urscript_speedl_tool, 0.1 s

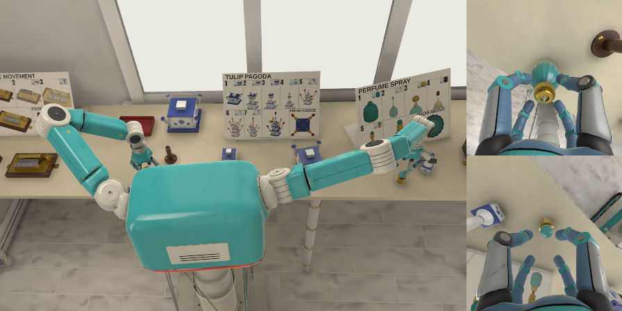R 585 1334 1047, -1 100 2, -99 -1 14, 51, tips 0 -32 123, 32 0 123, 0 32 123, -32 0 123. L -450 1335 1082, 0 100 -1, 18 2 98, 53, tips 0 33 123, 34 0 123, 0 -33 123, -33 0 123. Base. Camera 1431, -5 76 65, 100 7 0

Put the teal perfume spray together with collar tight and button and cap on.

speedl(in_tool([0.000, 0.000, 0.000, 0.00, 0.00, 0.00]), a=5) # right
rq_move(151) # right
set_thumb([0.000, 0.000, 0.000]) # right
set_index([0.000, 0.000, 0.000]) # right
set_middle([0.000, 0.000, 0.000]) # right
set_ring([0.000, 0.000, 0.000]) # right
speedl(in_tool([0.000, 0.000, 0.000, 0.00, -0.04, -2.01]), a=5) # left
rq_move(162) # left
set_thumb([0.000, -0.029, 0.001]) # left
set_index([-0.019, 0.000, 0.000]) # left
set_middle([0.000, 0.021, 0.000]) # left
set_ring([0.021, 0.000, 0.000]) # left
set_base([0.000, 0.000, 0.00])
